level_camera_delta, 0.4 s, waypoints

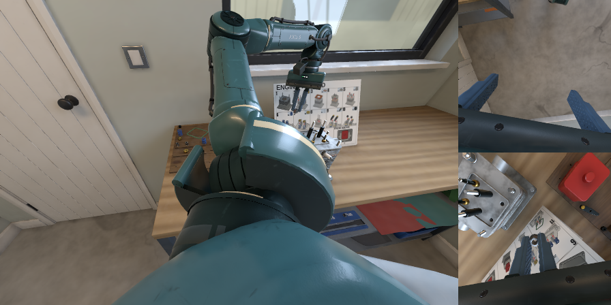R 253 237 545, -4 99 -10, -88 2 48, 12. L -459 230 -36, 0 100 0, -22 0 -98, 110. Base. Head -77 40. Camera 455, 0 64 77, 100 0 0

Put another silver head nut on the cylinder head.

R536506471499443500488 L500500500 B500500500 E501500
